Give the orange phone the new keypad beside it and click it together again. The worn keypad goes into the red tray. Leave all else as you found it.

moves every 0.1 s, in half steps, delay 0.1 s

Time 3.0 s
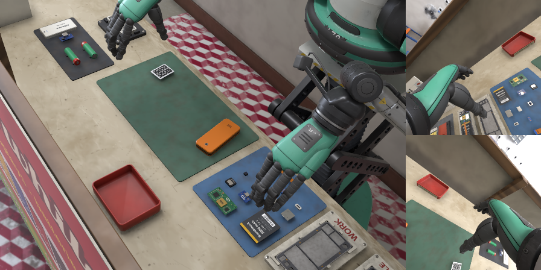C549 R472667463499600500420499440096t515488623i521606624m504606625r487607622l472604602e494657554 L539669376499600500581501559096t515512623i522395624m504394625r488402623l472399604e631665371

Lr503535447l506548454
Lr502508466l503520458
Ll500500479
Ll500498494
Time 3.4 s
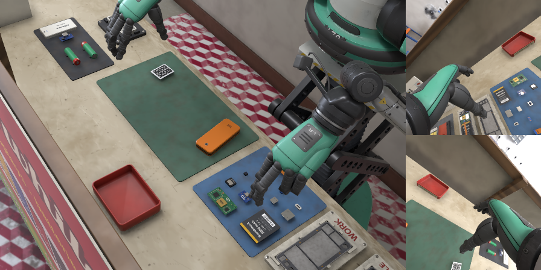C549 R472667463499600500420499440096t515488623i521606624m504606625r487607622l472604602e494657554 L539669376499600500581501559096t515512623i523394624m506394625r490460569l479463567e631665371

Lr500500499l500499497
Ri501500500r500495501 Ll501500497
Rm501500500r500472499l501485506 Ll501500499
Ri502500500m502500500r501440477l505454502 Ll501500499
Rr502441452l507437478
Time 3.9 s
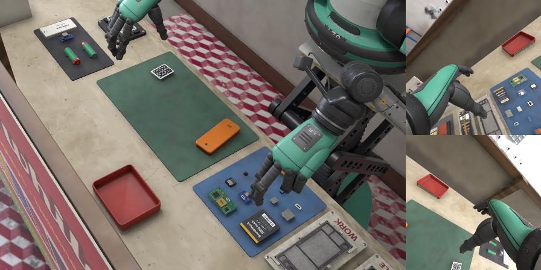C549 R472667463499600500420499440096t515488623i522605624m504606625r487598623l472601604e494657554 L539669376499600500581501559096t515512623i523394624m506394625r490460566l479461560e631665371

Rr505466447l506452454
Rr503492467l505481457
Rr500499492l500499478
Rr500500498l501500496
